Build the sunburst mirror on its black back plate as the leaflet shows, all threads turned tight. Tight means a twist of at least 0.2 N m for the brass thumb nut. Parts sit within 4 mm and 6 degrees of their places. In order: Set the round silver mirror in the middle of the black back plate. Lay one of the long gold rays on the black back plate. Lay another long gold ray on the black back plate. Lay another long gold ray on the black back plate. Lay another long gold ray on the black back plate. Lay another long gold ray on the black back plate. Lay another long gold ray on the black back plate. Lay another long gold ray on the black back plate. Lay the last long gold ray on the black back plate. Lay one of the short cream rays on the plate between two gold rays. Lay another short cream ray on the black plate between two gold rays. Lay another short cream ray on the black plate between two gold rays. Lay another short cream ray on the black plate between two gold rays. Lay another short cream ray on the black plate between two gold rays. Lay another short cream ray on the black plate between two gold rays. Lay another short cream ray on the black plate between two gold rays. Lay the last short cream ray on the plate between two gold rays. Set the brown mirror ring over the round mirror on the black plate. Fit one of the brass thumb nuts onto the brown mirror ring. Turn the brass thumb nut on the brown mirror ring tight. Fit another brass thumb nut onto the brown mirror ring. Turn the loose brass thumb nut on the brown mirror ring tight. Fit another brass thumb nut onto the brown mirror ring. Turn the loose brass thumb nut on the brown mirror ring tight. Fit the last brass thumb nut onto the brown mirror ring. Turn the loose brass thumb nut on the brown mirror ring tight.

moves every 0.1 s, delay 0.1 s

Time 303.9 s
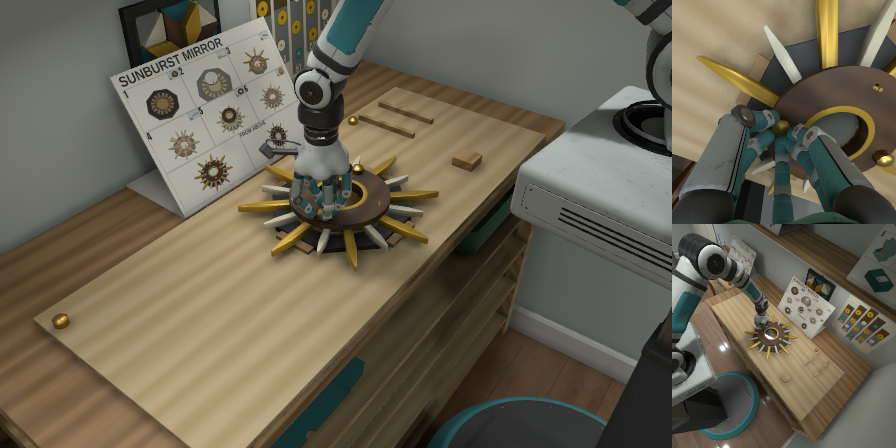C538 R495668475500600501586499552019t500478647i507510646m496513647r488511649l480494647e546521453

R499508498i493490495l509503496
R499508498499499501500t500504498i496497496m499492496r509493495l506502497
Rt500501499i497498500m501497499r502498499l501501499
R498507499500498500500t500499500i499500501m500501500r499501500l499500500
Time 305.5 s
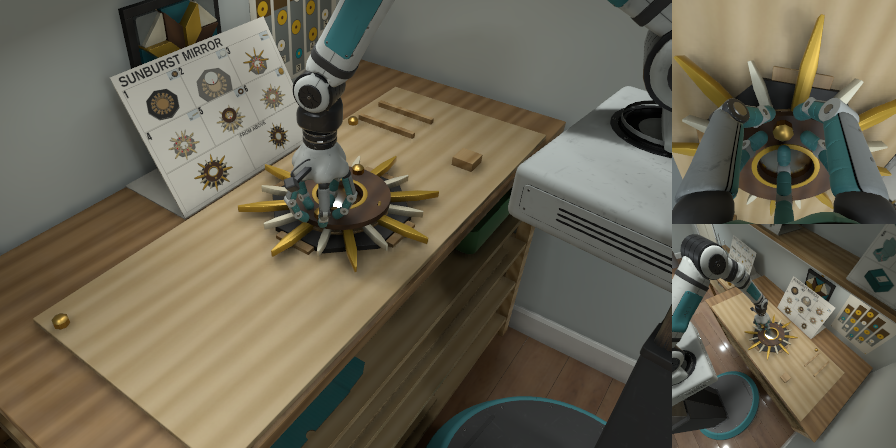C538 R494670474500600500478500597044t500470647i529490647m518523646r482525646l472491647e546521453

R501499500500458500500i498501500m499499500r502498500l502501500
R501499500500461500500t500501500
R501499500500475500500
hold
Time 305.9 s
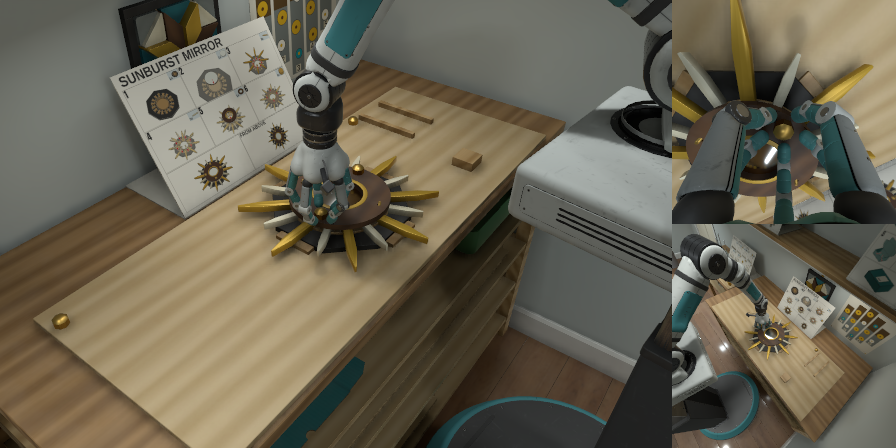C538 R494670474500600500427500568040t500472647i527491647m517522647r484523647l473491647e546521453

hold
hold
Rt500504500i497501500m498497500r502497500l504501500
Rt500505500i495502500m497496500r503496500l506502500
R502499500500501500500t500505500m497496500r503496500
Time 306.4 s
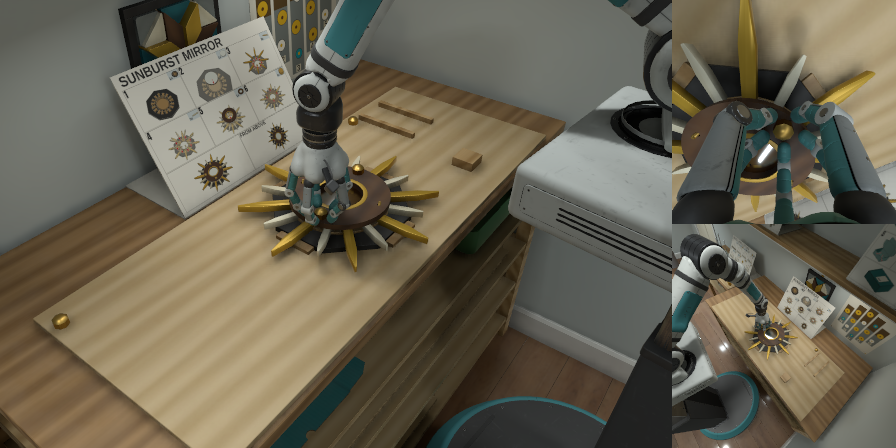C538 R494670474500600500425500566036t500475647i525492647m516521647r485521647l475492647e546521453

R502499500500502500500t500505500i495502500m497496500r503496500l506502500
Rt500505500i495502500m497496500r503496500l506502500
R501499500500503500500t500505500i495502500m496496500r503496500l506502500
R501499500500509501500t500500499i495502500m496496500r503496500l506502500
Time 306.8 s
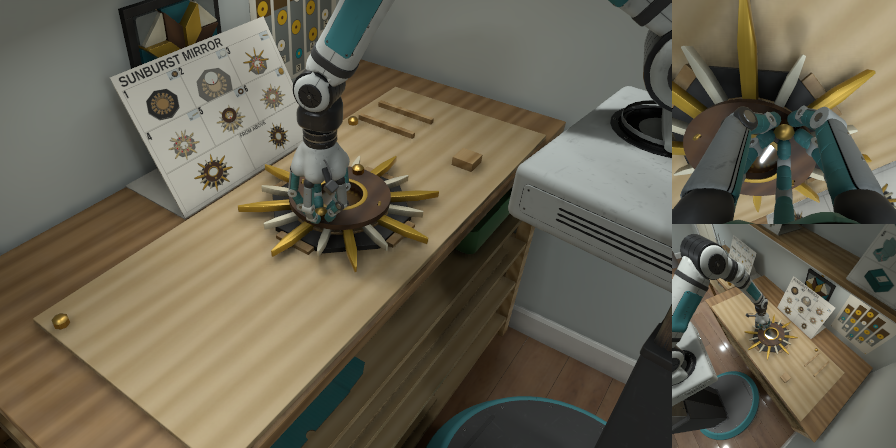C538 R495670474500600500426500568025t500480647i520494647m512516647r488517647l482494648e546521453

R501499501500517501500t500502499i498500499m499499499r501499499l503501498
R501500501500530500500t500511495i487504493m492489493r507489493l515504492
R501501500500539500500t500520490i476509484m485480484r513480485l526506483
R500500500500534500500t500525484i469514476m479475476r517475478l533507475
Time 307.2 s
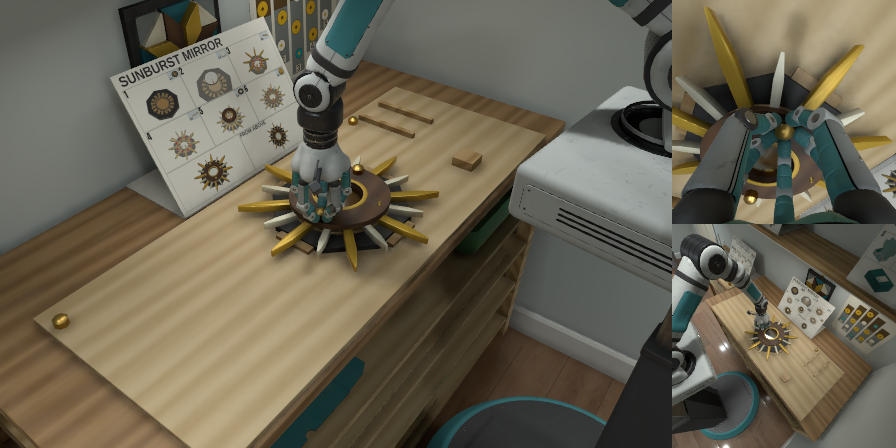C538 R495670474500600500454500589021t500482647i517491647m513514647r491515646l483498647e546521453

R500500500500527501500t500523485i471516477m477477477r515474479l533502476
R500500501500531501500i472518478r512473480l532498478
R500500501500537501500i473520478m474480478r509472480l532494479
R499500501500534500500i474521478m471482478r506471481l531490480
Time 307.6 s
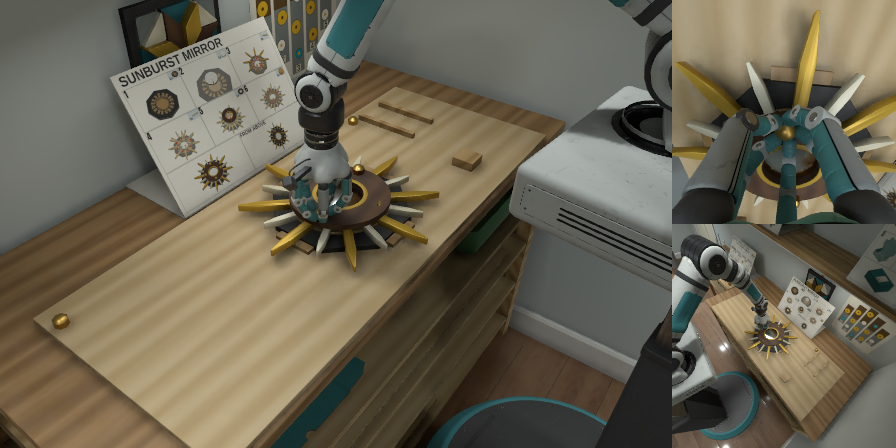C538 R495670474500600500500500600020t500483646i515488646m518509646r498517644l486504645e546521453

R499500501501526500500i476524478m469484478r503469481l532485480
R500499501501515500500i479527479m468487479r502468480l533480479
Rt501522486i482529480m468490480r501467480l534476478
Rt501522486i483531480m467491480r500466480l535474478
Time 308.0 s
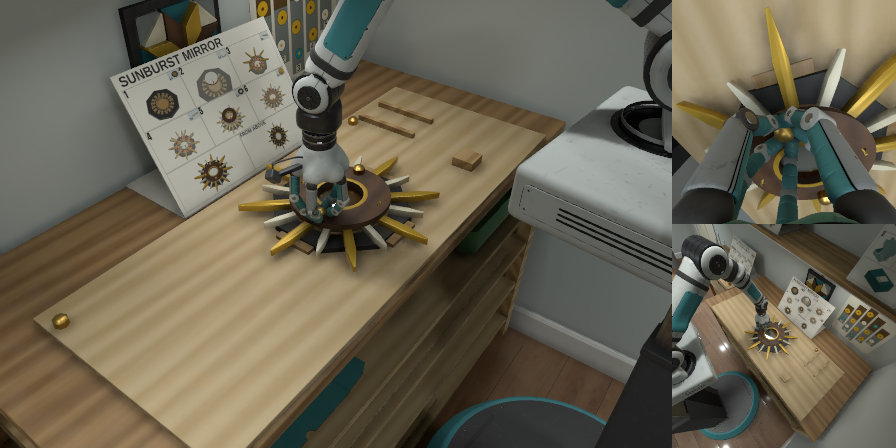C538 R494670474501600500530500595019t500484646i510486644m517505644r499518644l484508644e545522453

Rt501522486i483532480m466492480r499465480
R502498501500503501500t501522486m465493480r498464479
R502498500500508501500
R502499500500514501500t501522485i483530480m465494480r497463478
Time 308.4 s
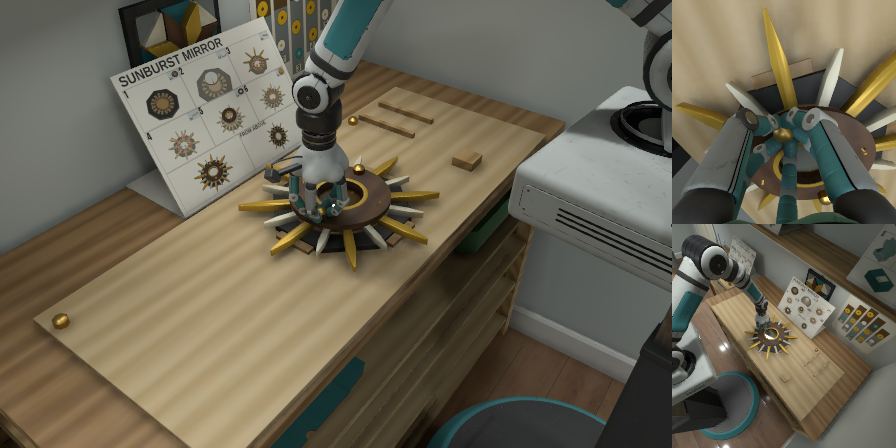C538 R494670474500600500531500595018t500483646i511488644m516506644r498517644l483508644e545522453

R502499500500518500500t502522485
R503499500500520500500t502523485
R503499500500518500500t502523485
R503498500500514501500t502523485i484529481
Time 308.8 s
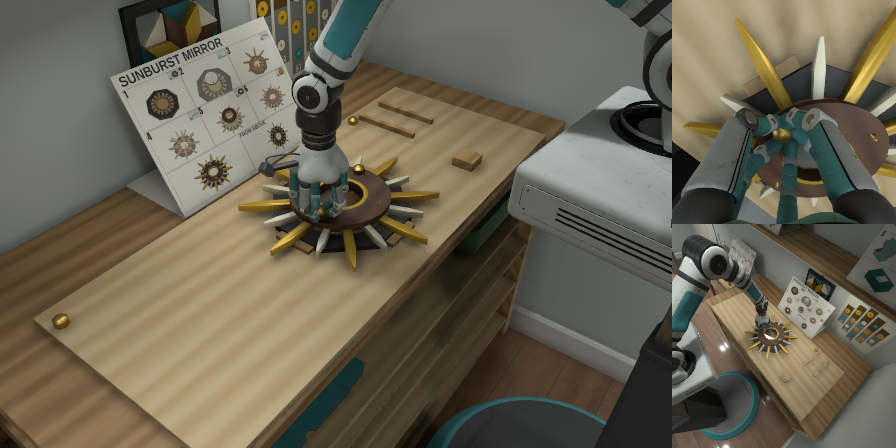C538 R494670474500600500553500585017t500483646i511489644m514507644r499517644l483509644e545522453

R503499500500509501500t502523485
Rt502523485
Rt502523485
Rt502523485
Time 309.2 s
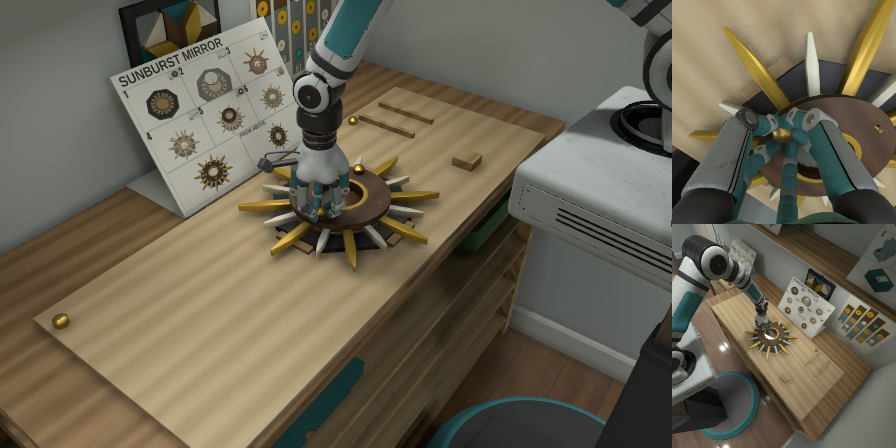C538 R494670475499600500560501580018t500483646i511489644m514507644r499517644l483509644e546522453

Rt501518489i486522486m474493485r498470484l533484481
Rt500506497i494505497m493496497r501489496l511497496
Rt500499500i501500500m500501500r500501500l499500500
hold
R502499500m499502500r498500500l499499500
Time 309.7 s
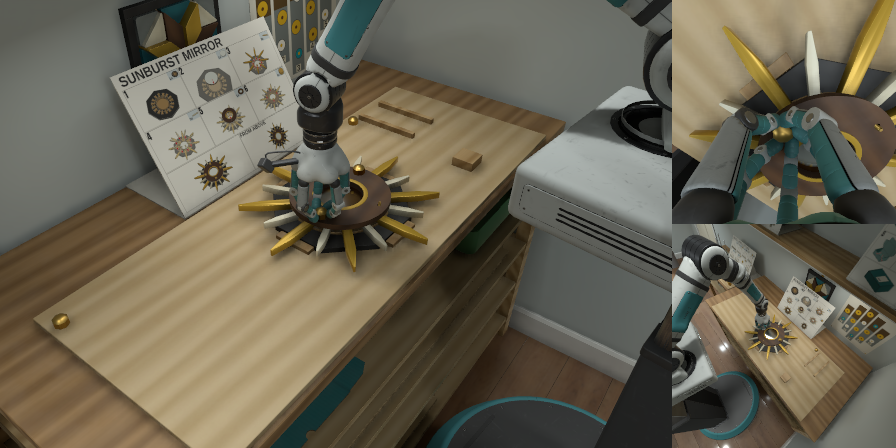C538 R494670475499600500561501579021t500481647i511487645m516506645r500518644l483510644e546522453

Rt500500499i501502500m499502500r498500500l499498500
Rt500498499i503501500m499504500r497501500l497498500
Rt500496500i508502501m501508501r493503501l493494501
Rt500496500i511504501m501510501r489503501l495489502
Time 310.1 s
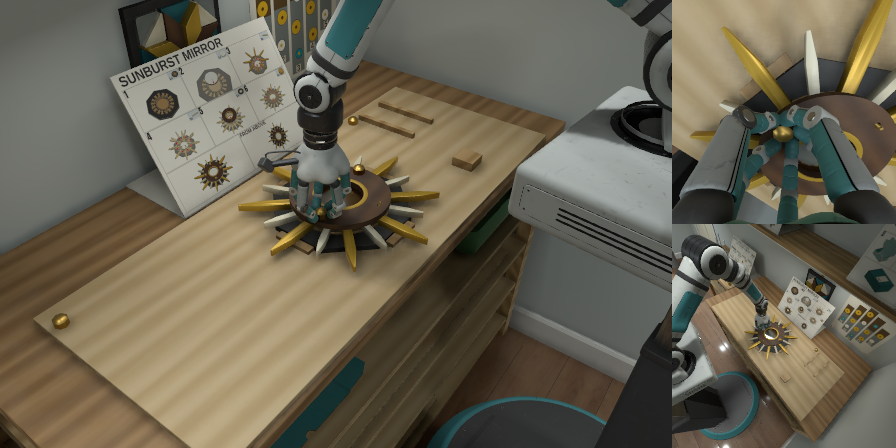C538 R494670474499600500562501579024t500480646i513486645m517508645r498520644l480508644e546522453

Ri511505501m501511501r490501501l497489502
Ri508504501m498510501r495501501l499491501
Ri502502501m498507501r497499501l499492501
R501498499m498502501r497499501l499494501
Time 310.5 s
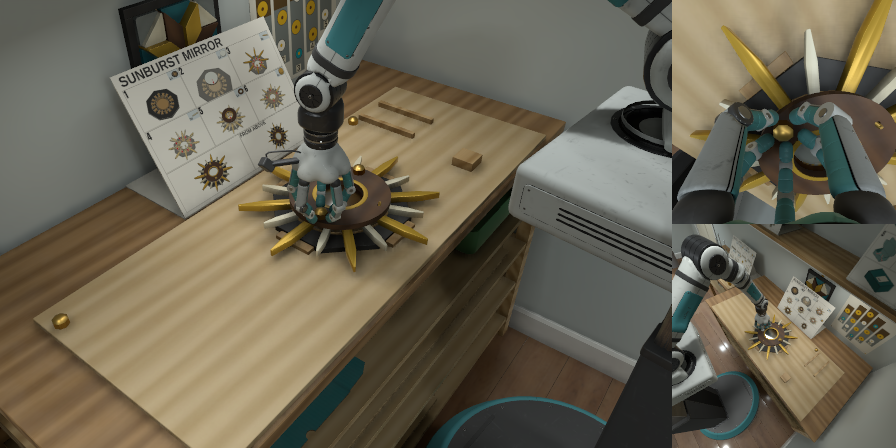C538 R495670475499600500562500579034t500476646i525492646m516520646r488521645l477497645e546521453

R501491499i499500501l499495501
R501483501m499498501l500499501
R499478509i499500500m500498500
R496478519m500498500l500502500
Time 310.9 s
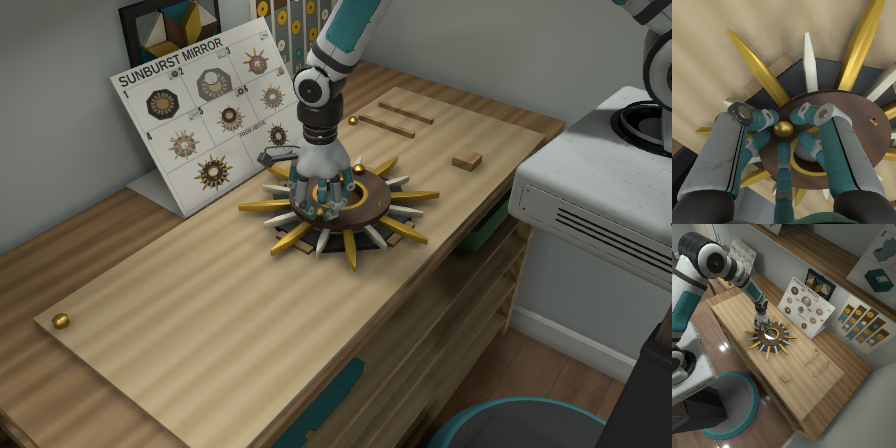C538 R494666475499600500562500579035t500476646i525492647m515522647r485520646l476491647e547519452

R493485529
R491494535
R492502532500501499500
R494505525
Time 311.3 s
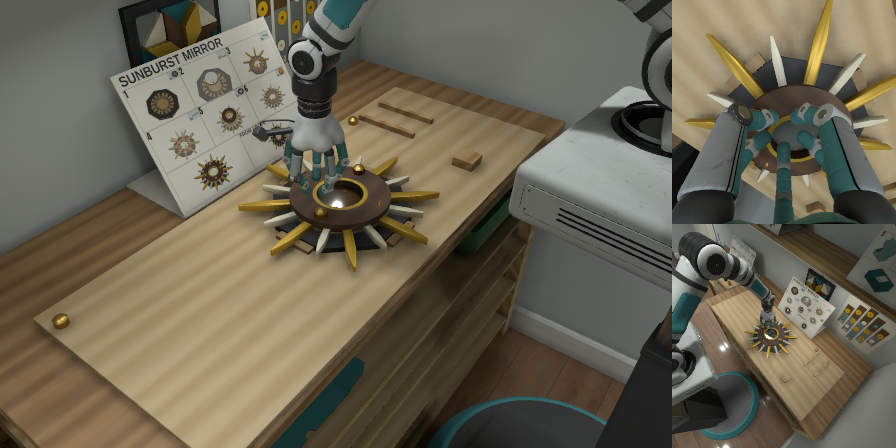C538 R491660486499600500562501579034t500476646i524492647m515521647r485520646l476493647e550519457

R497503514
hold
hold
hold
